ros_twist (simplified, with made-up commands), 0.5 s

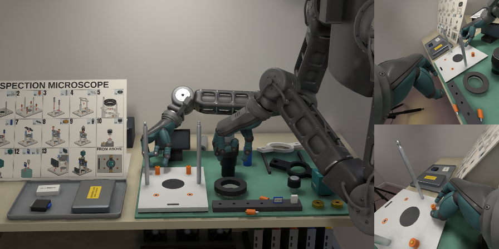R 509 -232 54, -12 64 -76, 98 17 -1, 13, tips 15 27 124, 15 67 125, 7 43 71, -10 40 64. L 316 -19 166, -1 -10 -99, -100 7 0, 28, tips 15 -16 124, 16 -75 125, 6 -43 74, -10 -40 65. Base. Camera 443 1196 701, -1 -94 -35, -100 2 -1

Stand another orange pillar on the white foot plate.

right_twist: {linear: {x: -0.024, y: -0.069, z: 0.110}, angular: {x: -0.38, y: -0.13, z: 0.14}}
right_gripper: {position: 0.013}
right_thumb: {thumb_x: 0.000, thumb_y: 0.000, thumb_z: 0.000}
right_index: {index_x: 0.000, index_y: 0.000, index_z: 0.000}
right_middle: {middle_x: 0.001, middle_y: 0.000, middle_z: 0.002}
right_ring: {ring_x: 0.000, ring_y: 0.000, ring_z: 0.000}
left_twist: {linear: {x: -0.089, y: 0.032, z: -0.157}, angular: {x: -0.13, y: 0.01, z: -0.10}}
left_gripper: {position: 0.029}
left_thumb: {thumb_x: -0.003, thumb_y: 0.031, thumb_z: 0.006}
left_index: {index_x: -0.003, index_y: -0.031, index_z: 0.006}
left_middle: {middle_x: 0.000, middle_y: -0.002, middle_z: 0.004}
left_ring: {ring_x: 0.000, ring_y: 0.000, ring_z: 0.004}
cmd_vel: {linear: {x: 0.000, y: 0.000}, angular: {z: 0.000}}
